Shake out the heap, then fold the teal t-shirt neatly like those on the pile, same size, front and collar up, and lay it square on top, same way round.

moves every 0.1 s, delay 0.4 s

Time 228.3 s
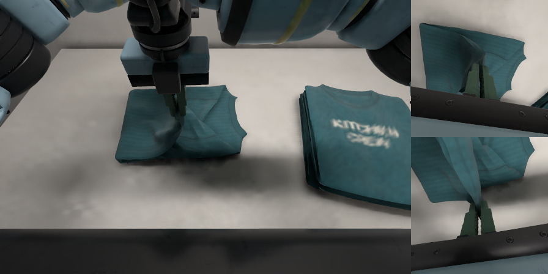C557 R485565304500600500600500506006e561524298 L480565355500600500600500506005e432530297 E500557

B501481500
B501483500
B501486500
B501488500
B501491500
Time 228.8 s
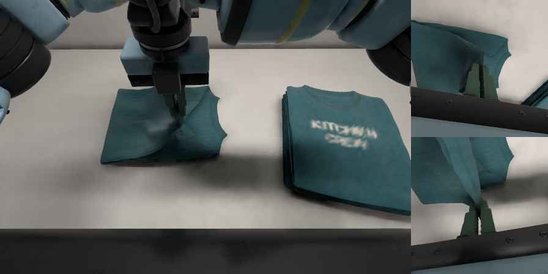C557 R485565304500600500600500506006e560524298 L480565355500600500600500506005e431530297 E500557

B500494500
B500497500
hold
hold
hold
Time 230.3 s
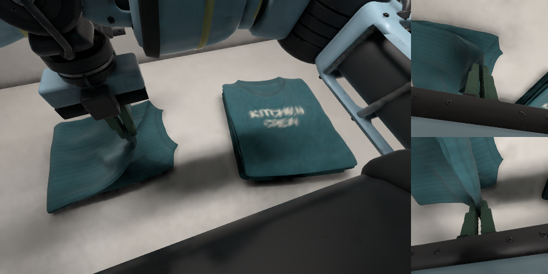C555 R460566293500600500591500541006e533525315 L437566340500600500591500541005e413531269 E479555

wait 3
E510499
E534500
E568500
E598500
E615500
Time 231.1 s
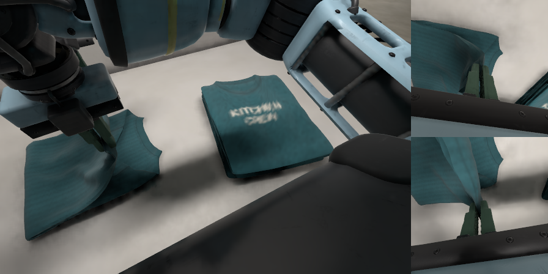C555 R455566290500600500587500549006e525525318 L428566334500600500587500549005e410531261 E474554

E614500
E594500
E561500
hold
hold
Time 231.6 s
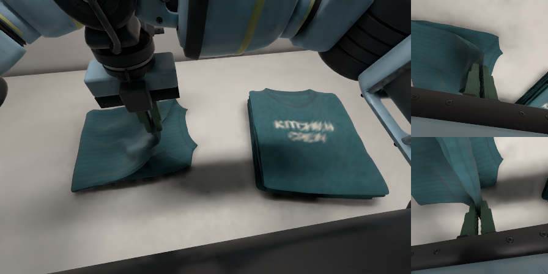C555 R479566301500600500599500515006e555525303 L469566352500600500599500515005e427531290 E495554

hold
hold
hold
hold
R490491502502500507500 L490491502502500504500
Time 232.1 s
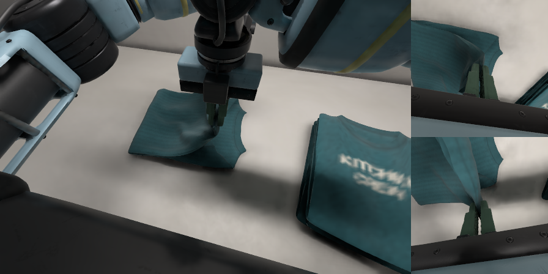C555 R504566304500600500598500481006e576525280 L511566355500600500598500481005e451531311 E514554

R480482505504500514500e502500499 L480482505505500507500e490480499
R476478506505500517500 L475478506506499508500e487473498
R475478506504499517500 L475479506505499508490e490475497
R476478506504499517500 L476478506505500508500e490473495
R476479506504500517500 L476480506505499509500e491474493
R476478506505500517500 L475478506506499509500e492474493
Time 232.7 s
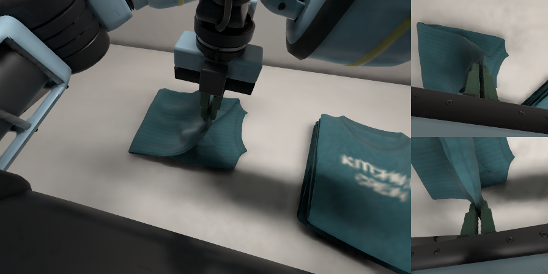C555 R498561305487599503597513481006e576525280 L506561356493600505598508481005e449527311 E514554

R476479506505499517500 L476479505505500509500
R476479506505499517500 L475479506505500508500
R474480506505500517500 L474480507505499508500e491482493
R472481507504500517500 L473480507504499509500e493481492
R472481507504500516500 L472481506503499509500
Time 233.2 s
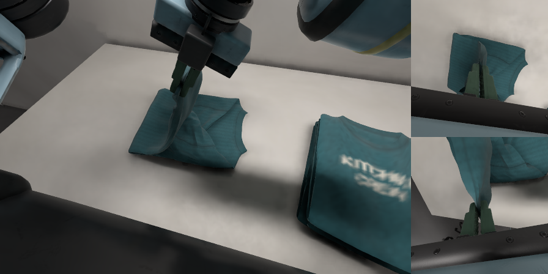C555 R485550308457590511589544485006e577527280 L493550359478596515596525485004e443513308 E514554

R471481508504500515500 L470483508503500508500
R470483508504500515500 L469483508502500508500
R469483508504500515500 L469482508502499508500
R470483508504500515500 L469483508503499508500
R469484508504500515500 L469485508503500508500
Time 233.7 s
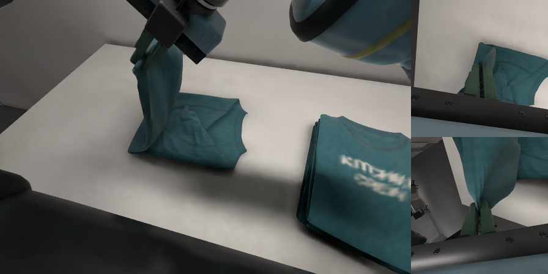C555 R471539312433572516571569490006e575532281 L478540363463590521591540488004e439505305 E514554

R469487507504500514500 L469488508502500508500
R470493507503500511500 L470493508502500507500
R471498508502500509500 L471498507502500505500
R472503507502501507500 L472503507501499504500
R476506506502501506500 L476506506501499504500
